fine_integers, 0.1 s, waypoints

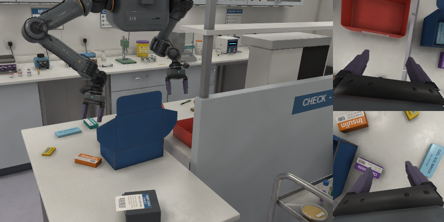R 182 -335 127, 21 -27 -94, -77 -63 1, 82. L 236 129 225, 37 -6 -93, 0 -100 7, 94. Base. Camera 1613 -672 725, -82 44 -36, 46 89 3
18207,-33513,12659,26652,-12559,4588,8233,23637,12892,22501,30194,230,5757,9400,0,0,0

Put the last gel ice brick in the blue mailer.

12304,-36821,11685,24752,-15438,4248,8233,23630,12889,22497,30201,228,5764,9400,4,4,-1
